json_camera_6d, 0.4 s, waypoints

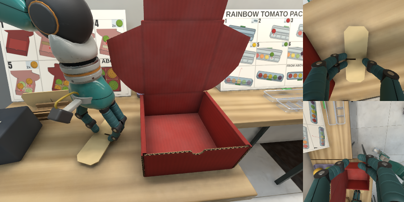R 309 -114 182, -1 73 68, 8 68 -73, 20, tips 0 -19 146, 12 18 147, -12 18 147. L -116 74 309, 1 80 60, -95 -17 25, 35, tips 0 30 145, 12 -23 146, -12 -22 147. Base. Head 20 37. Camera 274, 0 -80 -61
{"right": {"position": [0.309, -0.114, 0.182], "rotation": [0.997, -0.046, 0.070, 0.082, 0.682, -0.727], "gripper": 0.020, "thumb": [0.000, -0.019, 0.146], "index": [0.012, 0.018, 0.147], "middle": [-0.012, 0.018, 0.147]}, "left": {"position": [-0.116, 0.074, 0.309], "rotation": [-0.303, 0.576, -0.759, -0.953, -0.173, 0.249], "gripper": 0.035, "thumb": [0.000, 0.030, 0.145], "index": [0.012, -0.023, 0.146], "middle": [-0.012, -0.022, 0.147]}, "base": [0.000, 0.000, 0.000], "head": [0.350, 0.650]}

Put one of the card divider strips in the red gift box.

{"right": {"position": [0.309, -0.114, 0.182], "rotation": [0.997, -0.046, 0.070, 0.082, 0.682, -0.727], "gripper": 0.020, "thumb": [0.000, -0.020, 0.145], "index": [0.012, 0.018, 0.147], "middle": [-0.012, 0.018, 0.147]}, "left": {"position": [-0.119, 0.040, 0.247], "rotation": [-0.695, 0.435, -0.572, -0.719, -0.416, 0.557], "gripper": 0.021, "thumb": [0.000, 0.023, 0.144], "index": [0.012, -0.019, 0.145], "middle": [-0.012, -0.015, 0.145]}, "base": [0.000, 0.000, 0.000], "head": [0.349, 0.648]}
